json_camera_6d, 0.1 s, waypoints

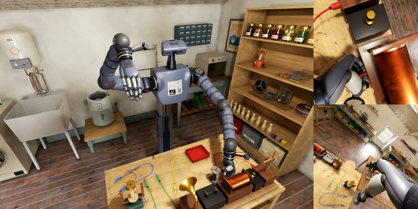R -95 -59 707, 4 87 50, 35 46 -82, 96, tips 15 -12 123, 21 106 124, 4 106 125, -13 107 122, -28 104 102. L 421 466 972, -50 84 -20, -63 -51 -58, 2, tips 13 -35 105, 18 -59 109, 7 -45 63, -10 -43 56, -22 -42 51. Base. Camera 1798, -4 -86 -50
{"right": {"position": [-0.095, -0.059, 0.707], "rotation": [0.936, -0.207, 0.284, 0.350, 0.457, -0.818], "gripper": 0.096, "thumb": [0.015, -0.012, 0.123], "index": [0.021, 0.106, 0.124], "middle": [0.004, 0.106, 0.125], "ring": [-0.013, 0.107, 0.122], "little": [-0.028, 0.104, 0.102]}, "left": {"position": [0.421, 0.466, 0.972], "rotation": [0.594, 0.168, -0.787, -0.628, -0.513, -0.584], "gripper": 0.002, "thumb": [0.013, -0.035, 0.105], "index": [0.018, -0.059, 0.109], "middle": [0.007, -0.045, 0.063], "ring": [-0.010, -0.043, 0.056], "little": [-0.022, -0.042, 0.051]}, "base": [0.000, 0.000, 0.000]}

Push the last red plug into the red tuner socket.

{"right": {"position": [-0.094, -0.057, 0.705], "rotation": [0.936, -0.207, 0.284, 0.350, 0.459, -0.817], "gripper": 0.096, "thumb": [0.015, -0.012, 0.123], "index": [0.021, 0.106, 0.124], "middle": [0.004, 0.106, 0.125], "ring": [-0.013, 0.107, 0.122], "little": [-0.028, 0.104, 0.102]}, "left": {"position": [0.420, 0.466, 0.972], "rotation": [0.584, 0.174, -0.793, -0.630, -0.519, -0.577], "gripper": 0.006, "thumb": [0.014, -0.031, 0.106], "index": [0.018, -0.062, 0.108], "middle": [0.007, -0.045, 0.063], "ring": [-0.011, -0.044, 0.055], "little": [-0.021, -0.041, 0.051]}, "base": [0.000, 0.000, 0.000]}
